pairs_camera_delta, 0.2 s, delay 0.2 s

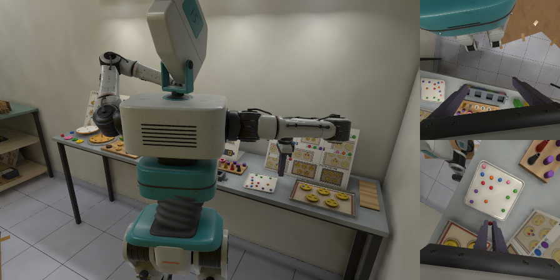R 352 164 1263, -1 92 38, 7 -38 92, 11. L -127 6 1164, -1 93 38, -99 -5 9, 128. Base. Camera 688, 1 -93 -38

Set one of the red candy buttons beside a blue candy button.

R: position x=+93 y=+9 z=-24 rotation rx=-0.1 ry=+0.1 rz=-0.1 grip=-2 | base forward=+0 left=+0 turn_left=+0.0
